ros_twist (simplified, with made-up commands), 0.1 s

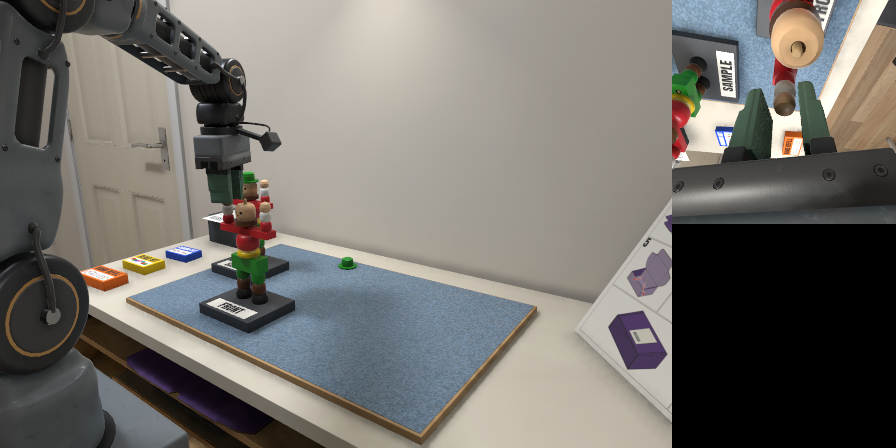R 448 140 217, 0 0 -100, -93 -36 0, 25. Base. Camera -64 -521 382, 75 61 -26, 63 -78 -2

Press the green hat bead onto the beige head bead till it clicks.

twist: {linear: {x: 0.141, y: -0.032, z: 0.067}, angular: {x: -0.11, y: -0.06, z: 0.44}}
gripper: {position: 0.025}
cmd_vel: {linear: {x: 0.000, y: 0.000}, angular: {z: 0.00}}
